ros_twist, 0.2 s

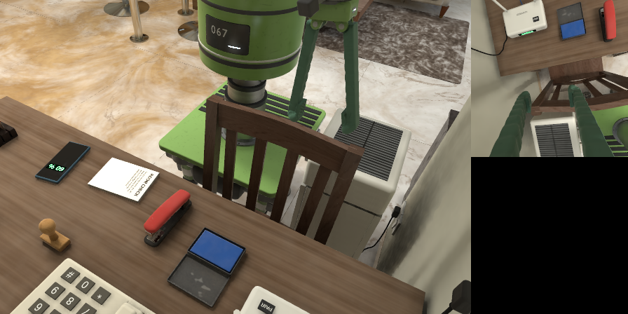R 460 373 1017, 11 17 -98, -5 -98 -17, 88. Camera 1029 473 1429, -64 -32 -70, -49 87 4

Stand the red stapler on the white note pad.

twist: {linear: {x: 0.139, y: -0.193, z: -0.024}, angular: {x: 0.12, y: -0.29, z: -0.15}}
gripper: {position: 0.080}
